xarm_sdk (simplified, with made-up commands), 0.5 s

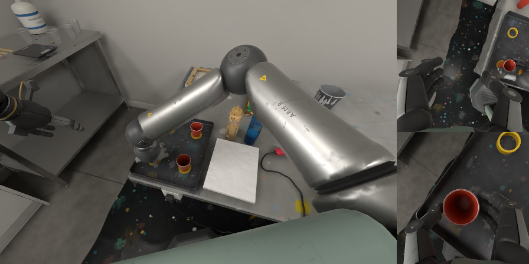R 510 113 56, 45 13 -88, 25 -97 -1, 67, tips 0 -44 145, 23 39 147, 0 41 147, -23 40 147. L 537 353 265, 40 -9 -91, -21 -98 1, 77, tips 0 48 145, 23 -46 147, 0 -46 147, -23 -46 147. Base. Camera 129 -12 647, 62 -13 -78, -19 -98 0
right.set_servo_cartesian([510.3, 113.2, 55.5, -179.3, -28.1, 13.9])
right.set_gripper_position(453)
right.move_thumb(0.0, -44.1, 144.9)
right.move_index(23.0, 38.9, 147.0)
right.move_middle(0.0, 40.8, 146.5)
right.move_ring(-23.0, 39.6, 146.8)
left.set_servo_cartesian([536.6, 352.5, 265.5, 179.6, -24.2, -12.1])
left.set_gripper_position(517)
left.move_thumb(0.0, 48.1, 145.2)
left.move_index(23.0, -46.3, 146.8)
left.move_middle(0.0, -46.3, 146.8)
left.move_ring(-23.0, -46.3, 146.8)
base.move(0.0, 0.0, 0.0)

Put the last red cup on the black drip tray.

right.set_servo_cartesian([510.9, 113.1, 81.7, -179.3, -28.1, 13.9])
right.set_gripper_position(466)
right.move_thumb(0.0, -42.8, 144.9)
right.move_index(23.0, 40.7, 145.9)
right.move_middle(0.0, 40.9, 147.5)
right.move_ring(-23.0, 41.7, 146.8)
left.set_servo_cartesian([563.1, 353.7, 251.4, 179.6, -24.7, -11.1])
left.set_gripper_position(520)
left.move_thumb(0.0, 48.5, 145.2)
left.move_index(23.0, -47.0, 146.8)
left.move_middle(0.0, -47.0, 146.8)
left.move_ring(-23.0, -47.0, 146.8)
